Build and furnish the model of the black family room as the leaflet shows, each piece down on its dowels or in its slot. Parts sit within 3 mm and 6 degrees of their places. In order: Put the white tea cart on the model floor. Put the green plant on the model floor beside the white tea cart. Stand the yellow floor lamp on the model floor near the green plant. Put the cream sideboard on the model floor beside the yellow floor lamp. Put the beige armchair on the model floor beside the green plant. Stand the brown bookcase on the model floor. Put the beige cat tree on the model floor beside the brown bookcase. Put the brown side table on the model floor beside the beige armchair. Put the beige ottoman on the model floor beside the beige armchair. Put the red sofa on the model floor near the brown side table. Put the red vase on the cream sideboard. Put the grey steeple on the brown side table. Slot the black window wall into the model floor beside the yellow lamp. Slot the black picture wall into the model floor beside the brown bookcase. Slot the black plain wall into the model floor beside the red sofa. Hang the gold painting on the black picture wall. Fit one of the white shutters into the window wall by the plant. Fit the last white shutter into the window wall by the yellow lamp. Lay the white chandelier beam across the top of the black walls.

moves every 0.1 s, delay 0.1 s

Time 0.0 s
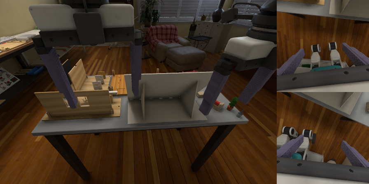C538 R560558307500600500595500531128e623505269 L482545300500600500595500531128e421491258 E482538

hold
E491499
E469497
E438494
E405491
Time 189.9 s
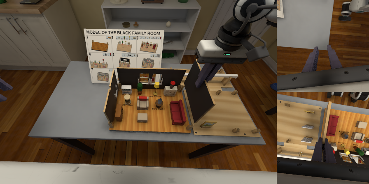C554 R559591321500600500400500503006e617515274 L400572298500600500521500402030e364531237 E502554

R499504500500500500500
hold
hold
R501503500
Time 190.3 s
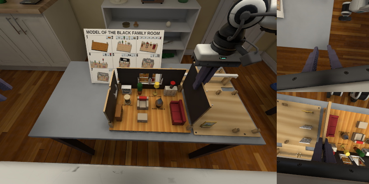C554 R559592321500600500400500503006e617516275 L400572298500600500521500402030e364531237 E502554

R502507501501500499500
R501509501
R500510500
R500514499
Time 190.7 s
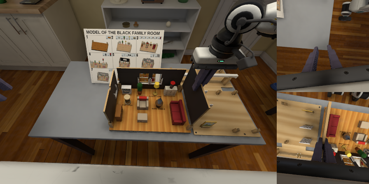C554 R559595322501600501400501503006e617517275 L400572298500600500521500402030e364531237 E502554

R501518500
R501520501
R501518501
R501513500
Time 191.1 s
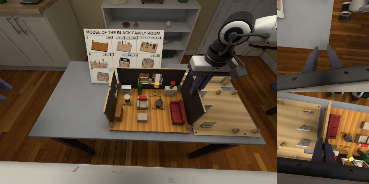C554 R559604321500600500400500503006e617521276 L400572298500600500521500402030e364531237 E502554

R501509500
R501505500
hold
hold
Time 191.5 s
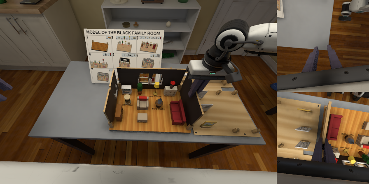C554 R559607321500600500400500503006e617522276 L400572298500600500521500402030e364531237 E502554

R501501500500500499514
hold
hold
hold
R499498500
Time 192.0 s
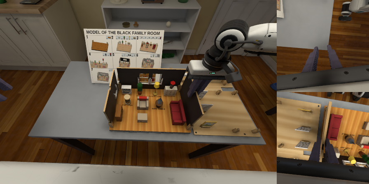C554 R560607321501600500400501503020e617522277 L400572298500600500521500402030e364531237 E502554

R499486500
R499474500
R500469500
R501469499500499500500
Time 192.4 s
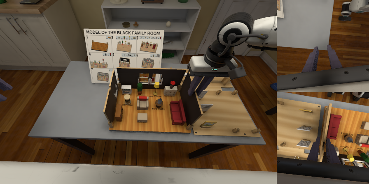C554 R559599321501600501400501503020e617519275 L400572298500600500521500402030e364531238 E502554

R504472496500494500500e503486492
R506478492499488500500e506490490
R509489489499479500500
R510498487499471500540
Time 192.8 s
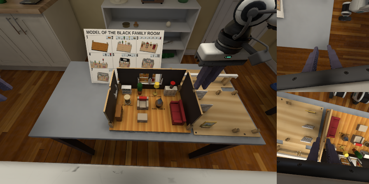C554 R561589320501600501400501493020e619515272 L400573298500600500521500402030e364531237 E502554

R510503488499468500540
R509504489500467500540
R508505490500467500540
R508506490499467499540e506503492
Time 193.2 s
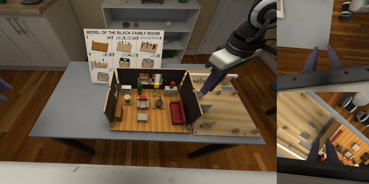C554 R565589314501600501414501449023e624518267 L400573298500600500521500402030e364531237 E502554

R507506491499467499500e506502492
R507506492500468500500e506503491
R507506492500468500500e506504491
R507505492499467499500e506505492
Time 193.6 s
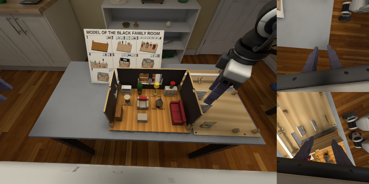C554 R568592310501600501449501414060e627520263 L400573298500600500521500402030e364531237 E502554

R507506491499467499500
R507506492500468500500
R506505492500468500500
R506505492500467499500
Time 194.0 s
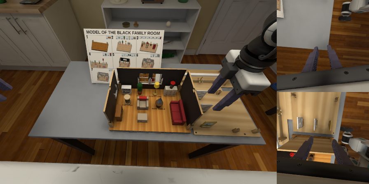C554 R572594307501600501497501400063e629522259 L400572298500600500521500402030e364531237 E502554

R507506492500467499500
R507507492500467499500
R506507492500467499500e504502491
R506507493500468500500e504502490
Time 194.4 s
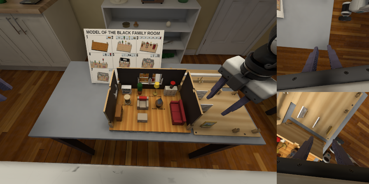C554 R575597303502600502552501414063e632525254 L400572298500600500521500402030e364531238 E502554

R506508493500468500500e504505490
R506510492500467499500e505505489
R506510492500467499500
R506511493500468500500
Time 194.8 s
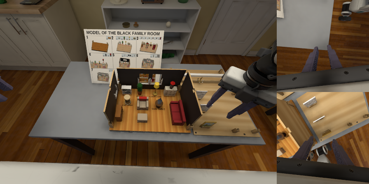C554 R577601300501600503583501444063e634527250 L400573298500600500521500402030e364531237 E502554

R506513493500468500500
R506517493500469500500
R505523494500480500500
R504528495500491499500
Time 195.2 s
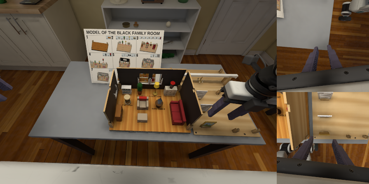C554 R580608296499600503600501493063e636531244 L400572298500600500521500402030e364531237 E502554

R502528497
R500524499
R500514500
hold
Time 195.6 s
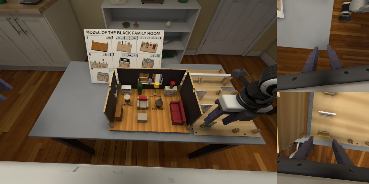C554 R581619295500600503600500498063e636533246 L400572298500600500521500402030e364531237 E502554

hold
R500500500
R500502500
R500509500
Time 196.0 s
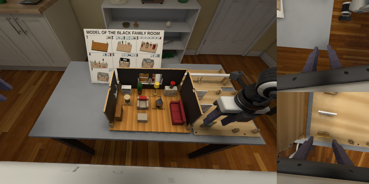C554 R581620295500600503600500497063e636533246 L400572298500600500521500402030e364531237 E502554

R500516501
R500518501e500502505
R500515501e500500504
R500508500e500499502
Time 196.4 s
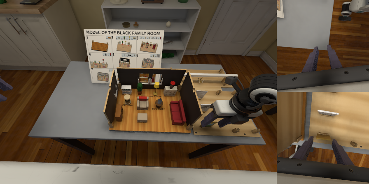C554 R581627296500600503600500497063e635534248 L400573298500600500521500402030e364531237 E502554

hold
hold
R500500500500500500482
hold
hold
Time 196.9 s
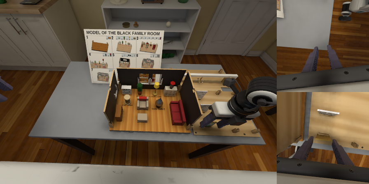C554 R581628296500600503600500497063e635534248 L400573298500600500521500402030e364531237 E502554

hold
hold
hold
R500487500
R500473500
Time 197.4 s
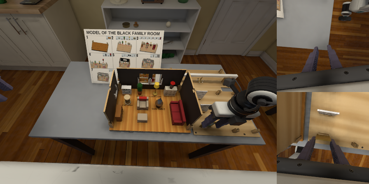C554 R581627295500600503600500497049e635534248 L400573298500600500521500402030e364531237 E502554

R500468500
R500468500
R500467500
R500467500
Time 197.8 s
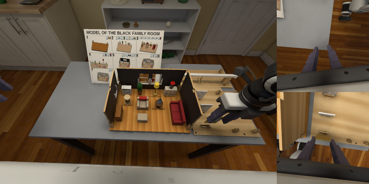C554 R581613296500600504600500497049e636532245 L400573298500600500521500402030e364531237 E502554

R500468500
R500468500500502500500
R500468500500508500500
R499468500500515500500
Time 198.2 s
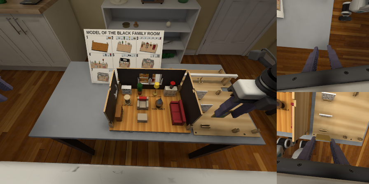C554 R581597296500600504600500492049e636529242 L400573298500600500521500402030e364531237 E502554

R495467502499523500500e497486508
R490468504499529500500
R482475507500532500500
R475483509500533500500
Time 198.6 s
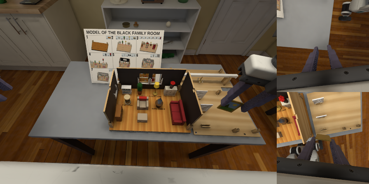C554 R578584297502600504591500458049e635524246 L400572298500600500521500402030e364531237 E502554

R472490511500533500500
R471496511500533501500e483483529
R472499510500533501500
R473500509501533501500
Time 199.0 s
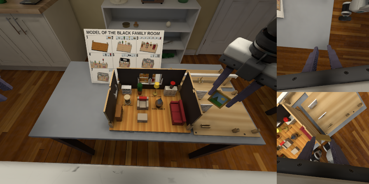C554 R565581301503600502559499419049e628517259 L400573298500600500521500402030e364531237 E502554

R474501509501533500500
R475501510500533500500
R475500509500533501500e480488519
R475500508501533501500e480488517
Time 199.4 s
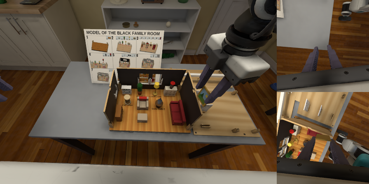C554 R552581305504600500507499400049e617510272 L400573298500600500521500402030e364531237 E502554

R475500509501533500500e479490517
R476501509500533500500e479491516
R476500509500533501500
R476500508501533501500
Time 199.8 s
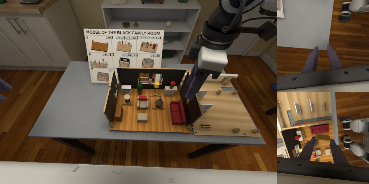C554 R543580309504600498463500407049e610507278 L400572298500600500521500402030e364531237 E502554

R477500508501533500500
R477500509500533500500
R476500509500533500500
R476501508501533500500e477491509
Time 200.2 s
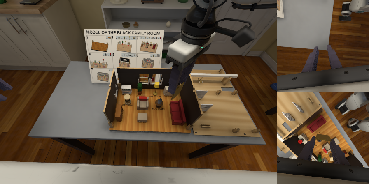C554 R531581313503600497419500442049e597503285 L400572298500600500521500402030e364531237 E502554

R476500508501533500500e479490507
R476499509500533501500e478492507
R476500509500533501500
R476501509501533500500
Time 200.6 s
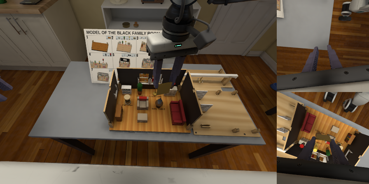C554 R522581316501600496402500483049e590500288 L400573298500600500521500402030e364531237 E502554

R475500509501533500500
R474500509500533500500
R474500510500533500500
R474500510500533500500
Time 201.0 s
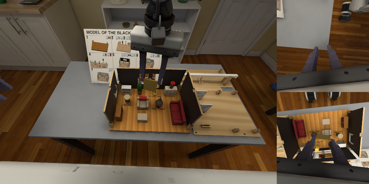C554 R510581320499600496406501533049e579498291 L400572298500600500521500402030e364531237 E502554

R473500510501533500500
R472500510501533500500
R471500511501532500500
R470500512500532501500
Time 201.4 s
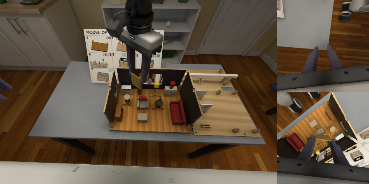C554 R498581325498600497433501575049e566497292 L400572298500600500521500402030e364531238 E502554

R469501512500533501500
R468503512501533500500
R466510513501532500500
R467517512500530500500
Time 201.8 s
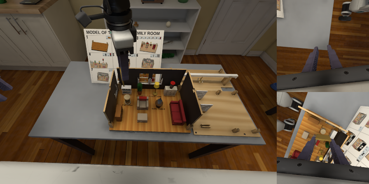C554 R482583331497600499483501599049e547500292 L400572298500600500521500402030e364531238 E502554

R477525509500520501500
R487530505501509501500
R495530503
R498525501
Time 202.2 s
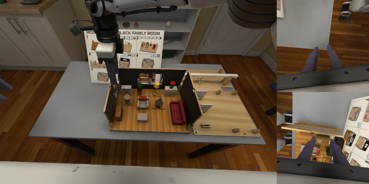C554 R475593333496600499503501600049e539507293 L400572298500600500521500402030e364531237 E502554

R500514500
R501505500
hold
hold
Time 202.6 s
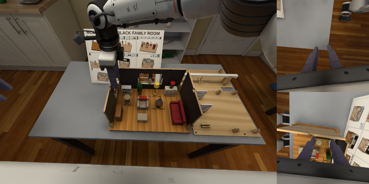C554 R475599333496600500503500600049e538510294 L400572298500600500521500402030e364531237 E502554

hold
R499500500
R499501500500500502500
R498501500
R499501500501500502500
R498501500501500502500
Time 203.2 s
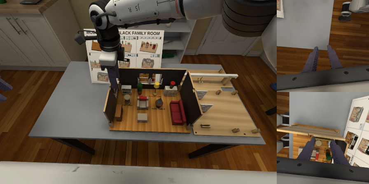C554 R475599333494600500503500600049e539510294 L400572298500600500521500402030e364531237 E502554

R499501500500500502500
R499503500500500502500
R500506500
R500506500
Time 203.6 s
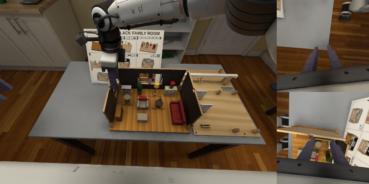C554 R474601333491600501503499600049e541510295 L400572298500600500521500402030e364531237 E502554

R500505500
R500506500
R500506500
R500506500
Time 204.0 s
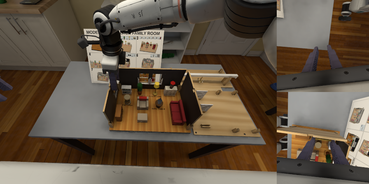C554 R474603333491600501503500600049e541511295 L400572298500600500521500402030e364531237 E502554

R500505500500500499500
R499505500500500498500
R499505500500500498500
R499506500500500498500
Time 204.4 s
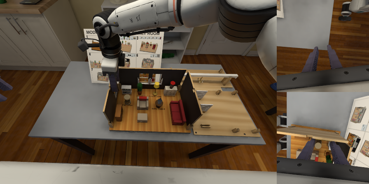C554 R474605333493600501503500600049e539513295 L400572298500600500521500402030e364531237 E502554

R500506500
R500506500500500499500e500508502
R500506500
R500505500
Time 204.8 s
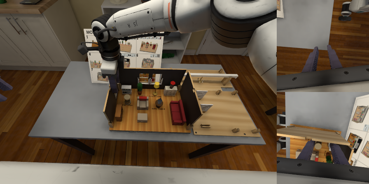C554 R474608333495600500503500600049e538515296 L400572298500600500521500402030e364531237 E502554

R500505500
R500506500
R500504500
hold
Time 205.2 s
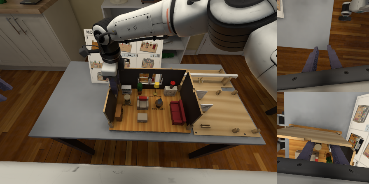C554 R474610333495600500503500600049e538517296 L400572298500600500521500402030e364531237 E502554

hold
R500501500500500500510
R500501500500500500509
hold
hold
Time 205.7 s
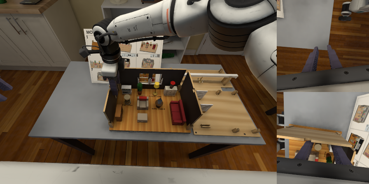C554 R474610333495600501503499600059e538517296 L400572298500600500521500402030e364531238 E502554

R500497500
R504486500
R510476500500497500500
R519476497499487500500
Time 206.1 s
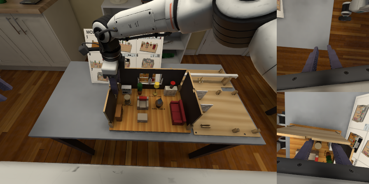C554 R476606333495600501502499600058e539516296 L400572298500600500521500402030e364531237 E502554

R526481495499477499512
R531488494500470499500
R532493493500467500500
R531494494499467500500
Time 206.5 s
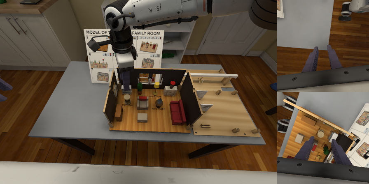C554 R487599331496600499466499594058e550509297 L400572298500600500521500402030e364531237 E502554

R530495495499467499500
R528496495500467500500
R527496494500467500500
R526495495500467499500
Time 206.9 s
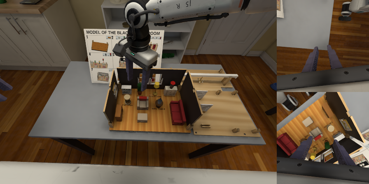C554 R500597329496600497424499565070e564508297 L400572298500600500521500402030e364531237 E502554

R525495495500467499500
R525496495499467500500
R524496496499467500500
R524497496500467499500
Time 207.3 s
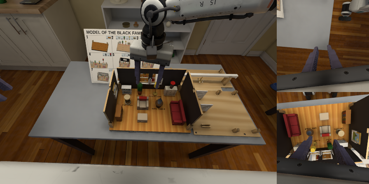C554 R511595327499600496402499520070e575508296 L400572298500600500521500402030e364531237 E502554

R523496496500467500500
R523496495500467500500
R524496496500467500500e519499493
R523496496500467499500
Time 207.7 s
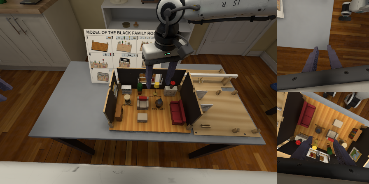C554 R522593325501600496405500470070e585509294 L400572298500600500521500402030e364531237 E502554

R522496496500467499500
R522496496500467500500
R523496496499467500500
R523497497499467500500
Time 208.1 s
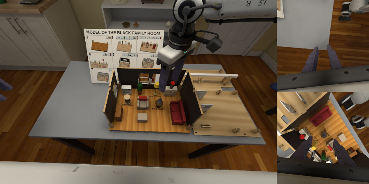C554 R532591323503600498431500427070e593509290 L400572298500600500521500402030e364531237 E502554

R522497496500467500500
R522496496500467500500e519500488
R523495496500467500500
R523496497500467499500
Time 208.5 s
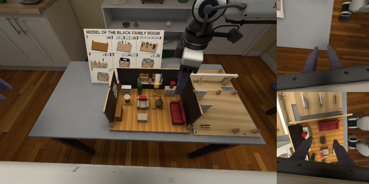C554 R542589322503600499476500403070e602511285 L400572298500600500521500402030e364531237 E502554

R523496497500467499500
R523496496499467500500
R524496496500467500500
R525496496500467500500e518502483
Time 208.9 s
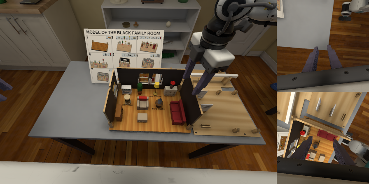C554 R552588320503600501526500403070e611513279 L400572298500600500521500402030e364531237 E502554

R525496495500467500500
R525495495500467499500
R526495496500467499500
R528496496499467500500
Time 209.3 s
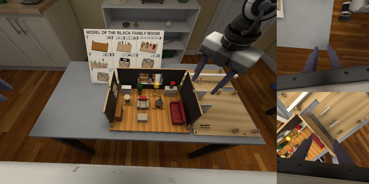C554 R563586318502600503570501428070e620515271 L400573298500600500521500402030e364531237 E502554

R529499495499467500500
R530504494500467499500
R529512494500467499500
R522524496500472500500e510511484
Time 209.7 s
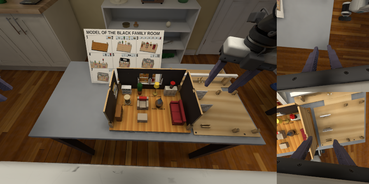C554 R576586316501600504596501471070e628520261 L400573298500600500521500402030e364531237 E502554

R513533498500478500500e506510491
R506535499500488499500e503509497
R502535500
R500534500
